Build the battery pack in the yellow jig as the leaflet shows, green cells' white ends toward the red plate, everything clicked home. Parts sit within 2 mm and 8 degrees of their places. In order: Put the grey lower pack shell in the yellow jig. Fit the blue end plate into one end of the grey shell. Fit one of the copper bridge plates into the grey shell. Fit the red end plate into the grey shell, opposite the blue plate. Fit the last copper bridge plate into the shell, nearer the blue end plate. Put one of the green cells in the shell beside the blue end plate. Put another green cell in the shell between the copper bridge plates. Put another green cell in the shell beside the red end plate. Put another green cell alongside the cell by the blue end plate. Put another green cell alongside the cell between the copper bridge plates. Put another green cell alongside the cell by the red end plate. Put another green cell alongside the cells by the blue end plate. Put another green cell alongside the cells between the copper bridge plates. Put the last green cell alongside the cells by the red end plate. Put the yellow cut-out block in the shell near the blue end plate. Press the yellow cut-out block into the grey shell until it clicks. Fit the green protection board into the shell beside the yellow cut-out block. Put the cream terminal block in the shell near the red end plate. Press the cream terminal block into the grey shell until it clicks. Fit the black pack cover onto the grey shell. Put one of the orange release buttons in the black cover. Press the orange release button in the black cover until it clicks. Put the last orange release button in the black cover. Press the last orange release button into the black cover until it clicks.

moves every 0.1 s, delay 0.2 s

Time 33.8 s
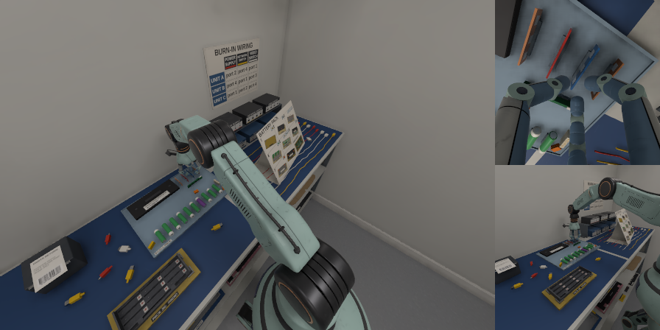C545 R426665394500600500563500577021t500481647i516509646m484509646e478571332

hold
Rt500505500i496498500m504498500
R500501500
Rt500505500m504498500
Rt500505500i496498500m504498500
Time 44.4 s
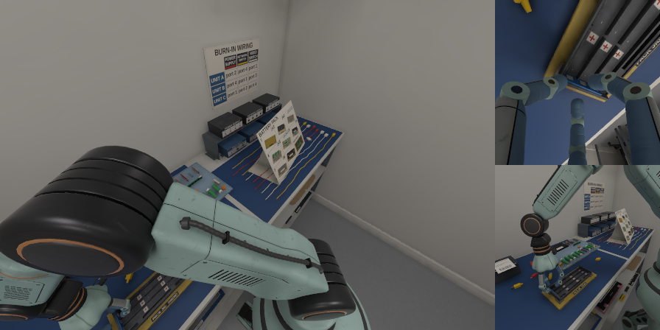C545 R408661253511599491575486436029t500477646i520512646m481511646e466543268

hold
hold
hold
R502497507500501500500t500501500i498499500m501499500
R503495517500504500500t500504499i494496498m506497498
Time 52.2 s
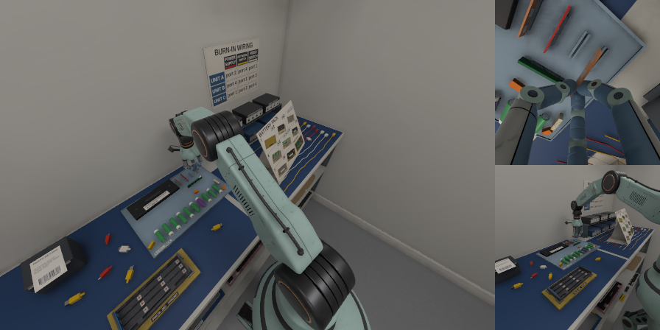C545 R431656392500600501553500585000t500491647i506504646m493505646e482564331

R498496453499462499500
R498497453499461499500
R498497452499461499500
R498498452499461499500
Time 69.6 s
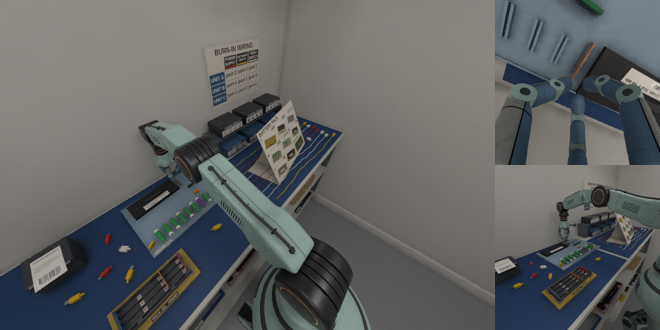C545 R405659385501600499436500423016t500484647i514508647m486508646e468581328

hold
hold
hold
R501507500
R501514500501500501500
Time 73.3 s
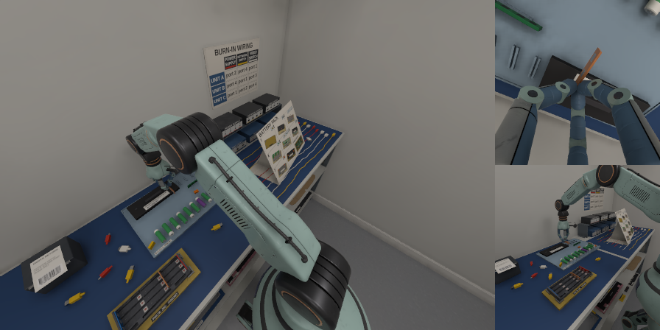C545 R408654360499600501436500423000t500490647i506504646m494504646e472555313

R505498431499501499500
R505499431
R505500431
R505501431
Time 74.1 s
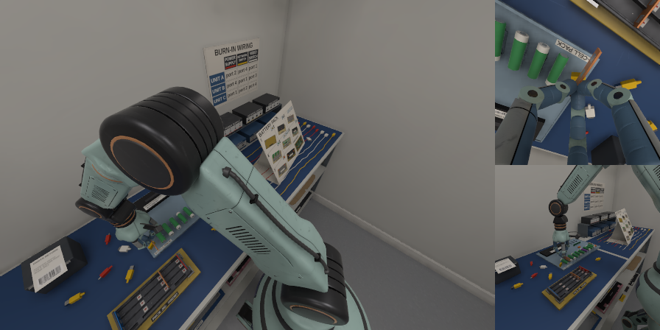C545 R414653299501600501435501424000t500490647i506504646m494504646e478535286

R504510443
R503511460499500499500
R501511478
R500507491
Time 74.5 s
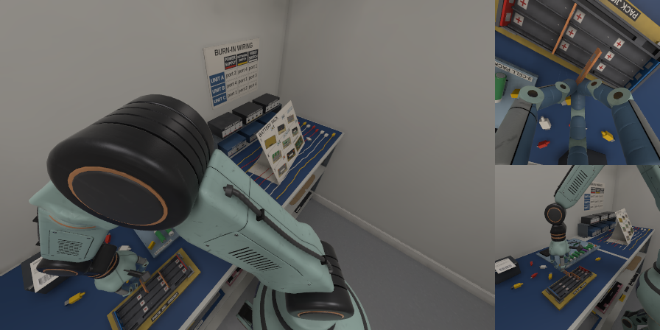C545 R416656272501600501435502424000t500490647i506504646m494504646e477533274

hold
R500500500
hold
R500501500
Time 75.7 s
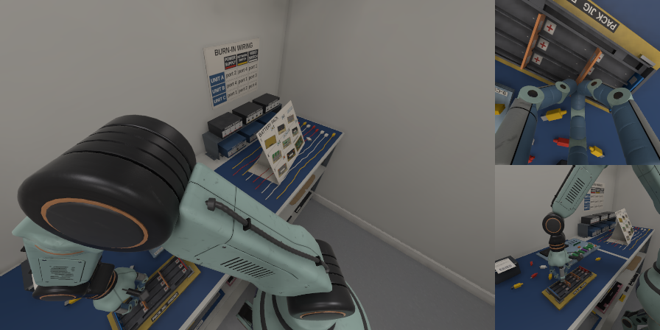C545 R417663266503600501435503424000t500490647i506504646m494504646e473537272

R500501500501500501500
R500503499502500502500i489493494
R500505499t500505497i494496496m505496496
R500506500t500498499i503501499m497501499
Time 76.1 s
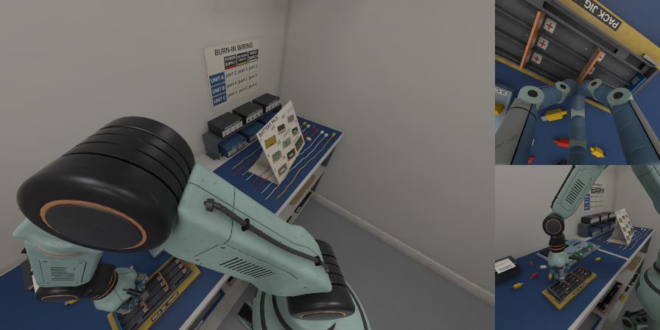C545 R417663266502600502435503424000t500490647i506504646m494504646e473537272

Rt500493500i509504500m492504500
Rt500492500i509505501m492504501
R501500500i508504501m493504501
Rt500498500m494503501
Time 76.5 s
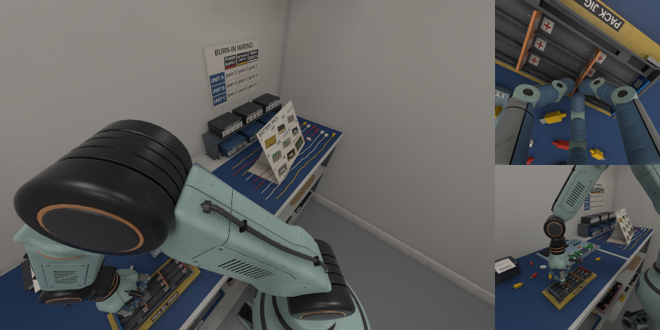C545 R417665266502600502435503424009t500486646i510506646m490506645e472538272

Ri501501500m494503502
Rm494503502
R499499500t500496500i504502500m490505502
R499493500m489506502
R500487502m490505502
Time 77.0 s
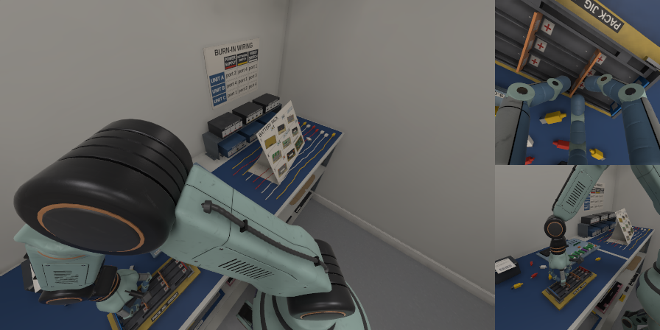C545 R417665266502600502435503424018t500482647i516509646m487508645e472537272

R499480509m498501500
R498477519m503499500
R496481538499500500500m504498499
R495488554499499500500
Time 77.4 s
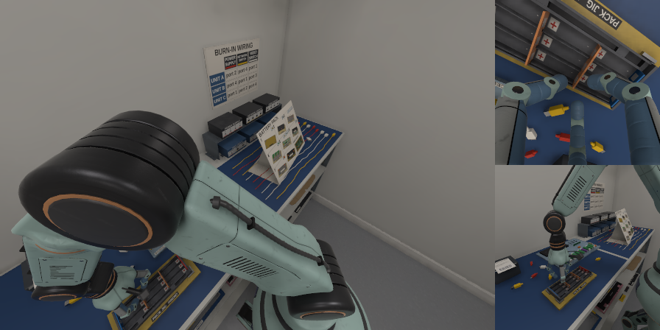C545 R417660268502600502435503424032t500478647i519511647m476513647e475535273

R495495563
R494501564500499501500
R495508560500499501500
R496513552500499501500
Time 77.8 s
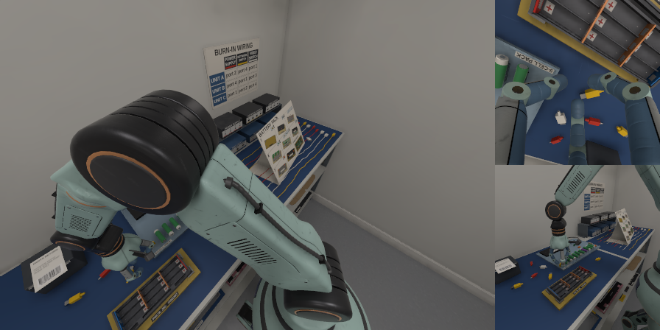C545 R414654288501600501435501424029t500478647i520511647m480512646e478534281

R497516534
R498516516
R499510504
hold
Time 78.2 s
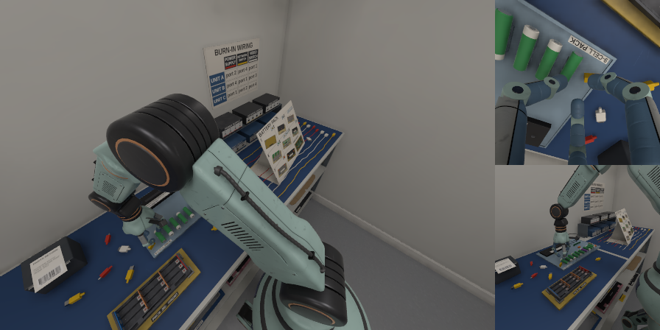C545 R412659310500600499436500423029t500478647i520511647m480512646e475540291

hold
hold
R501504500
R502509500
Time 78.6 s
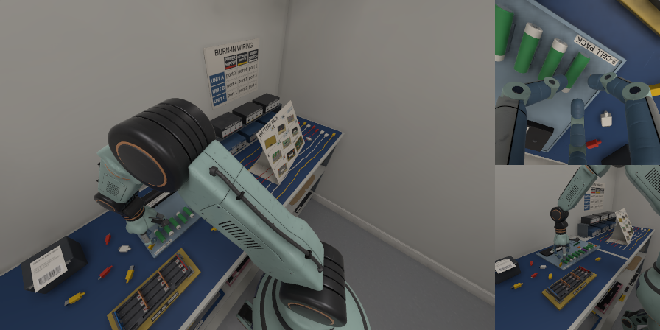C545 R412661312500600500436500423029t500478647i520511647m480512646e473541292

R502513501
R501514501
R501513500
R500510500
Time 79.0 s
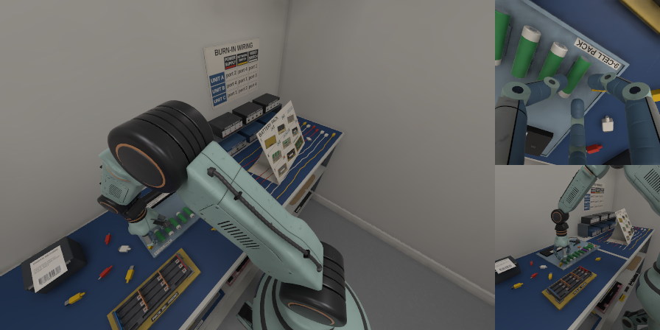C545 R412665312500600500436500423029t500478647i520511647m480512646e472542293

hold
hold
Rt500505500i495497500m505497500
R500501500i491495500m509495500
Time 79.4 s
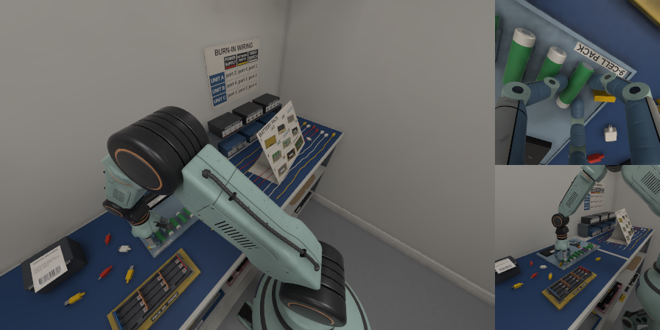C545 R413669312500600500436500423029t500478646i520511647m480512646e470544294

Rt500499500i496497500m506497500
Rt500499500i495496500m505497500
Rt500505499i496496498m503497498
Rt500510497i491493495m508494495
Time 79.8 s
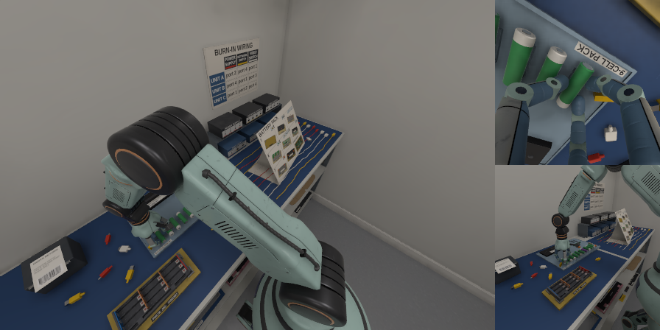C545 R412669312500600500436500423021t500479647i515510647m486510647e470544294

Rt500514494i486491491m513491492
Rt500515493i486490491m513491492
Rm509491494
Ri493491495m507492495
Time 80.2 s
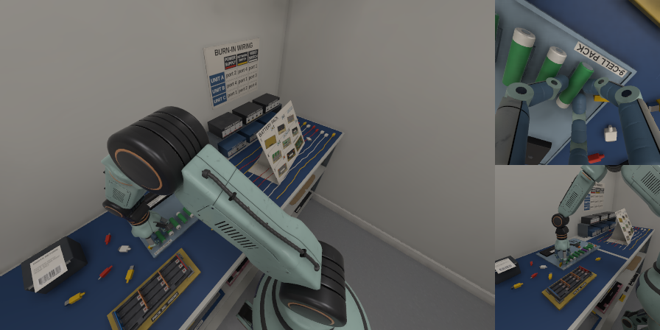C545 R412669312500600500436500423014t500480647i509509645m491508645e470544294

hold
hold
R500493500
R500485500
R500478498500501500500
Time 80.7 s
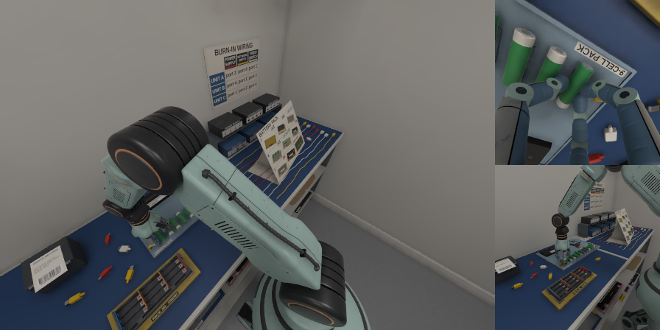C545 R413669312500600500436500423011t500480647i506508644m493508644e470544294

R500475495500504500500
R499478485500512500500
R498482475500522500500
R498488467500530501500
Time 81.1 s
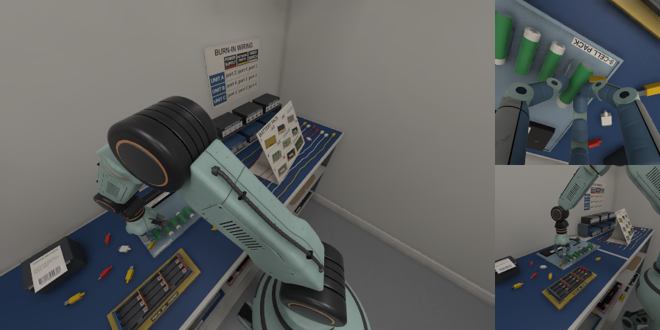C545 R413659310500600500432500426011t500480647i506508644m493508644e474540292

R498494462500535501500
R498496460500537500500
R498498460499538500500
R498499460499538501500
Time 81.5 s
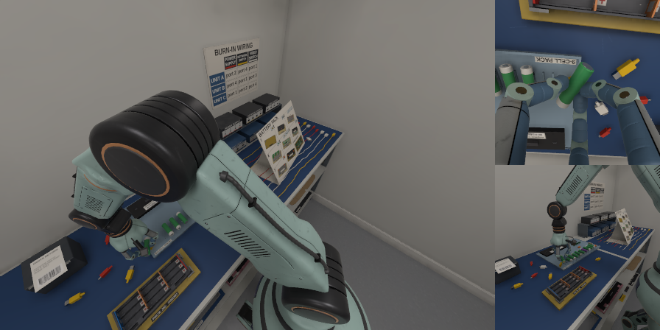C545 R412655295499600501406500465011t500480647i506508644m493508644e477536285

R498501460500538501500
R498502460500538501500
R498503461499537501500
R498506464499533501500
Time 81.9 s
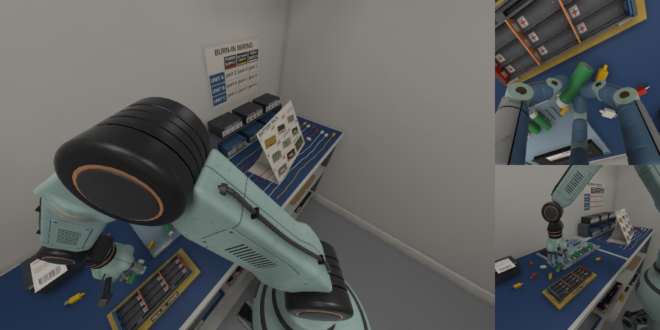C545 R411655277499600502402499522011t500480647i506508644m493508644e476534277

R499510469499527501500
R499512479499517501500
R499513489499507500500
R500508496500502500500
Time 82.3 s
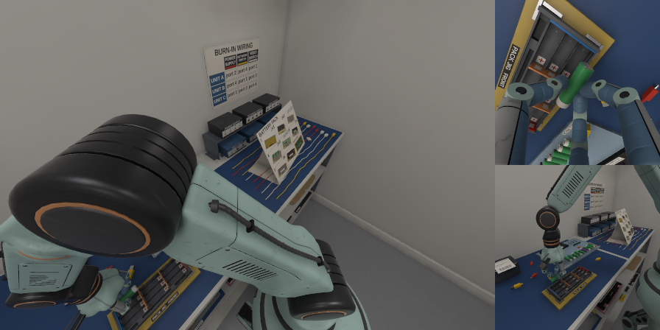C545 R411659262499600502423498564011t500480647i506508644m493508644e473536270

R500503499
hold
hold
R500504501499500500500
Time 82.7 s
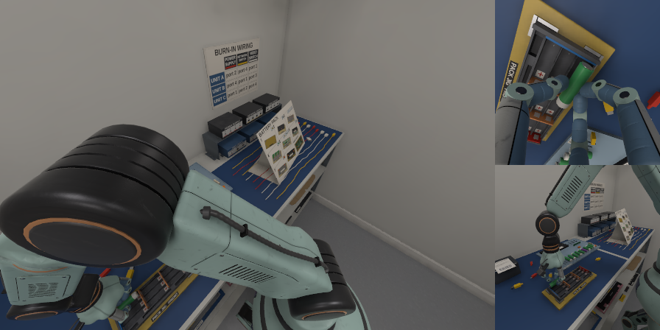C545 R411661261499600503424497565011t500480647i506508644m493508644e472537269

R499509501499500499500t500514494i493492495
R499510500t500510495i497495497m503495497
R500509500t500504498i505499501m495499501
R502504499t500499500i511503503m489502503
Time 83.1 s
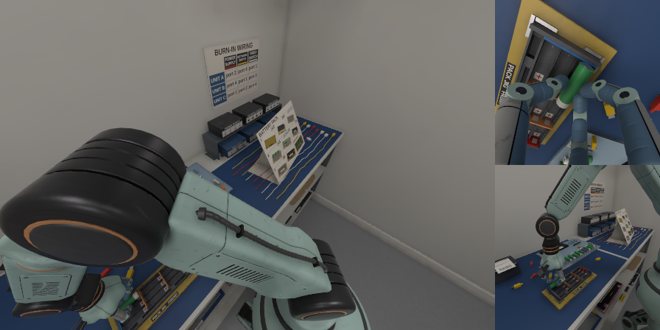C545 R410663261500600502424499565011t500480647i506508644m493508644e471539269

Ri512503503m489503503
R501499499i511502502m491502502
Rt500499500i508502502m496501501
Ri506501501
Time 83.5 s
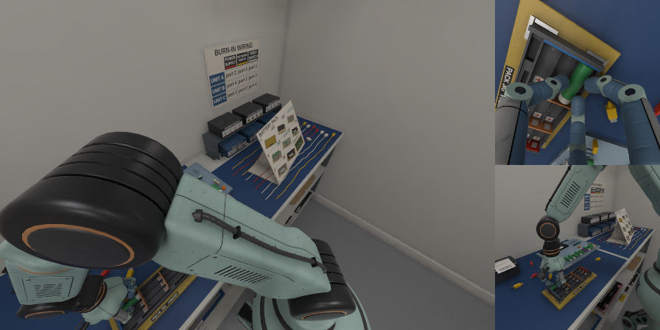C545 R411665261500600502424499565022t500480647i515510646m484510646e470539269

hold
R500500500t500498500i505502501m498501500
R500493500
R500485502500501500500t500499500m499501500
R501479510500505500500i498500500
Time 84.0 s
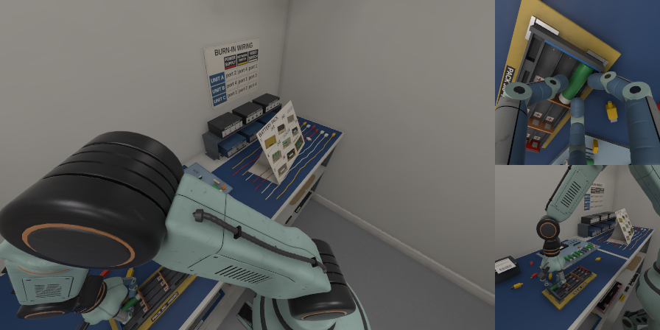C545 R411664261500600502424499565030t500478647i522511647m481511647e471539269

R503479520500512500500i497499499
R505483533499522500500i496499499
R506489542499532500500
R508494547500537500500
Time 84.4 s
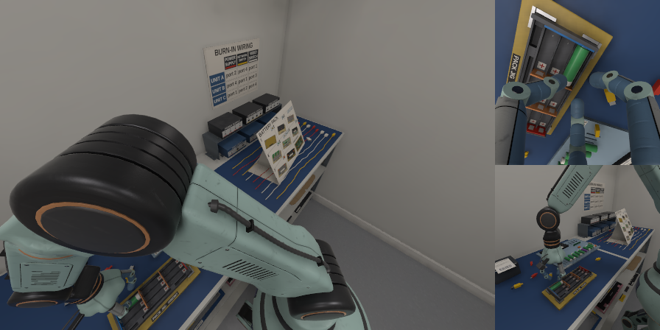C545 R412656267499600501434499575030t500477647i521512647m480511647e476534273

R508497549500538500500
R508499550500538500500
R508500550500538500500
R508502549500539500500
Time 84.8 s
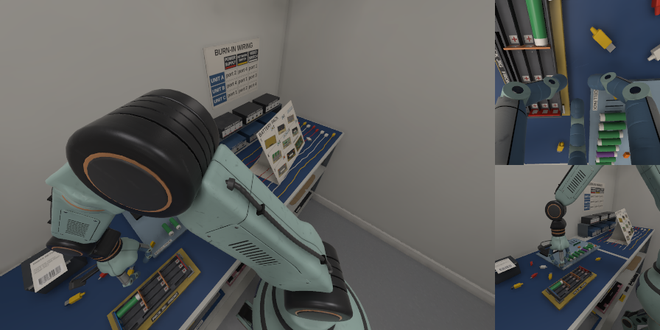C545 R415653285500600500476500597029t500477647i520511646m480512647e479533280

R508505548500538500500
R507509546500535500500
R506512542500531500500
R504515530501521500500
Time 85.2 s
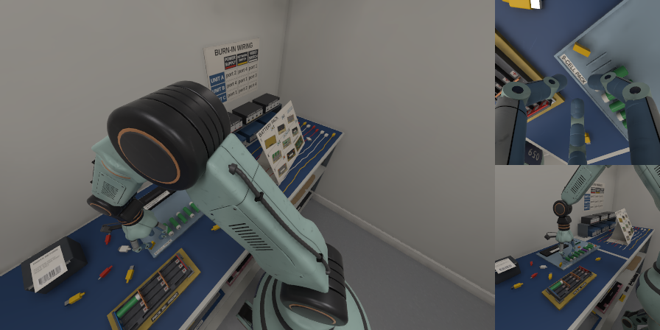C545 R418654307500600499535501594029t500477647i519511646m480512647e480534289

R503515515501510500500
R501509505
R500503501
hold
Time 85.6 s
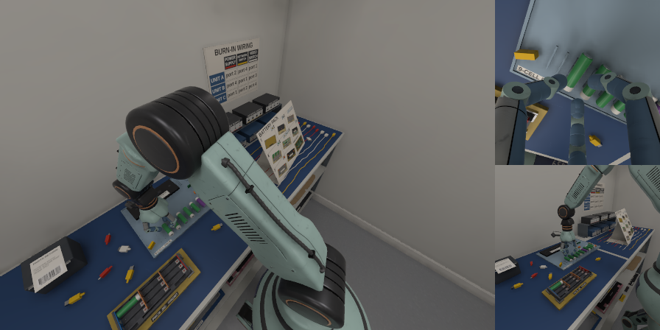C545 R420660320500600499564501577029t500477647i519511646m480512647e478538296

hold
R500505500
R500510500
R501513500
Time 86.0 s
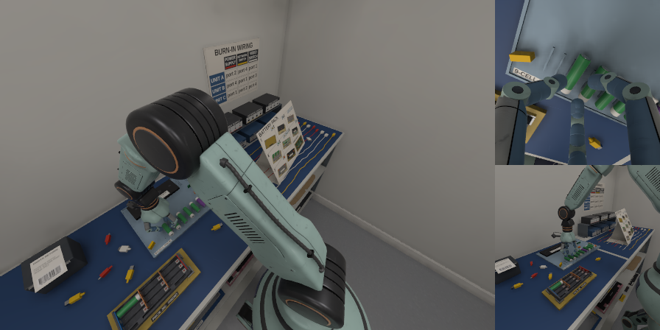C545 R420661320500600500564500577029t500477647i519511646m480512647e477539296

R501514499
R500513499
R500509500
R500505500
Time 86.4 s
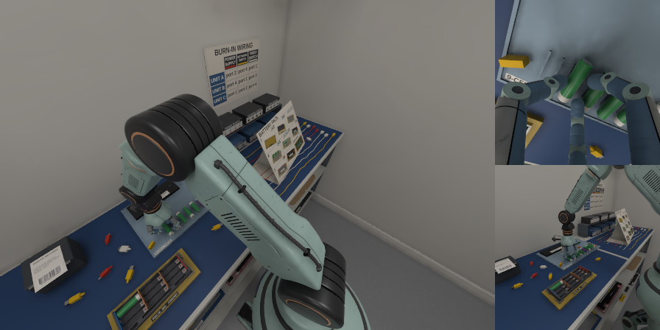C545 R420667320500600500564500577029t500477647i519511646m480512647e475541297

hold
hold
Rt500505500i495497500m505497500
R500501500i491495500m509495500
Rt500503500i496498500m505498500
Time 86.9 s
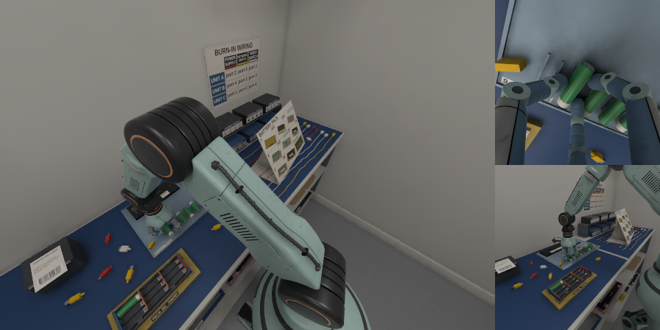C545 R420669320500600500564500577029t500477647i519511646m480511646e474543298

Rt500500499i495496499m505496499
Rt500505498i496496498m504496498
Rt500510496i491493494m510493494
Rt500515494i486490491m514490491
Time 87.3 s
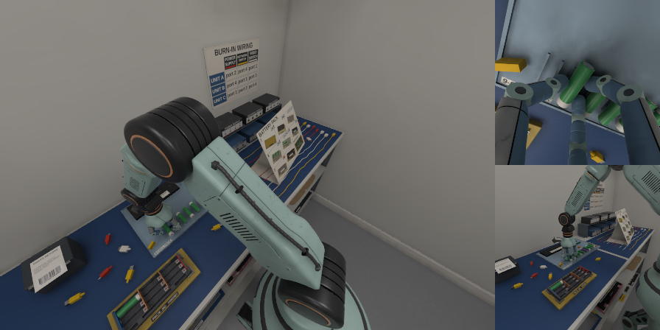C545 R420669320500600500564500577021t500479647i514510647m486510647e474543298

hold
hold
hold
hold
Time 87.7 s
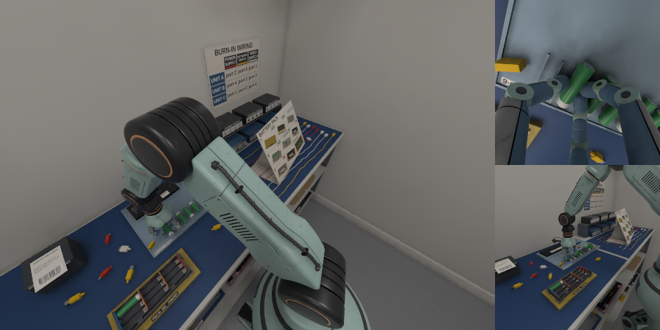C545 R420669320500600500563500577011t500480647i507508643m493508644e474543298

hold
R500493500
R500485500
R500479499500499500500
R500475496500497500500
R500478488501489500500
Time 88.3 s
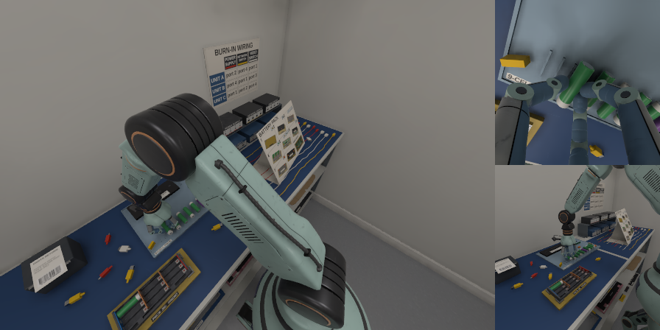C545 R420665320500600500563500577011t500480647i507508643m493508644e475541297

R501483478501479500500
R500488470500471500500
R501493466500466500500
R501496464501463500500
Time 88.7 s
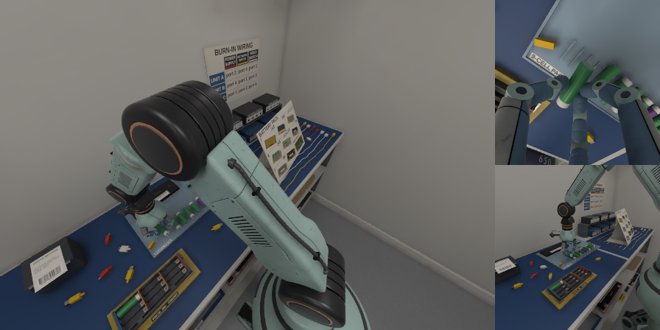C545 R420656313499600501544500590011t500480647i507508643m493508644e480535293

R501497463501463500500
R501499462500463500500
R501501463500464500500
R501502463501464500500
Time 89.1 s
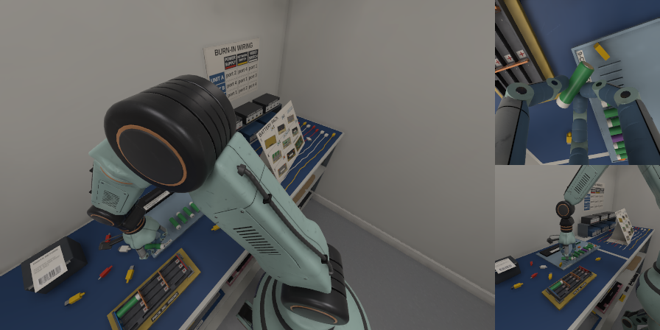C545 R421654297498600502490498599011t500480647i507508643m493508644e482532286

R501503463501464500500
R501506466501467500500
R502509471500474500500
R501512481500484500500
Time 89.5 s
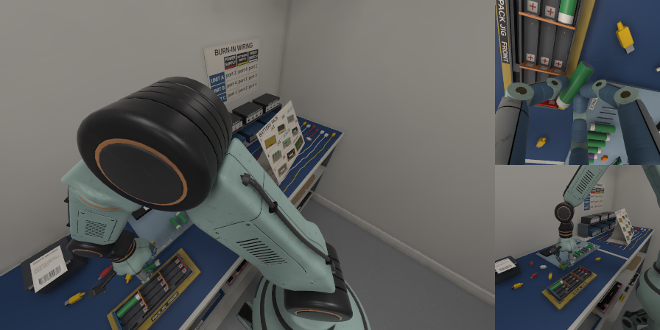C545 R421655281497600502439496579011t500480647i506508643m493508644e483530279

R500513490500493500500
R500508496
hold
hold
